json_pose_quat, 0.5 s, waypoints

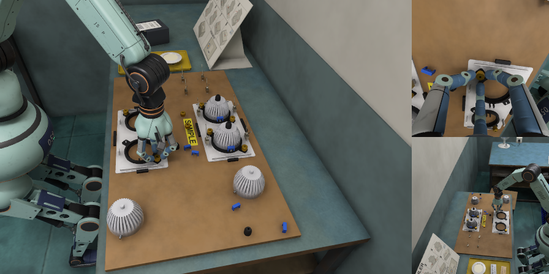R 387 -246 47, 0 0 -100, -92 40 0, 21, tips 0 -19 147, 16 9 146, -16 9 146. Base. Camera 377 -807 637, 19 70 -69, 98 -22 4
{"arm": {"position": [0.387, -0.246, 0.047], "rotation": [0.001, 0.550, -0.835, -0.001], "gripper": 0.021, "thumb": [0.000, -0.019, 0.147], "index": [0.016, 0.009, 0.146], "middle": [-0.016, 0.009, 0.146]}, "base": [0.000, 0.000, 0.000]}

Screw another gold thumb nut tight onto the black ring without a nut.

{"arm": {"position": [0.387, -0.246, 0.053], "rotation": [0.001, 0.546, -0.838, -0.001], "gripper": 0.023, "thumb": [0.000, -0.020, 0.147], "index": [0.016, 0.010, 0.146], "middle": [-0.016, 0.010, 0.147]}}
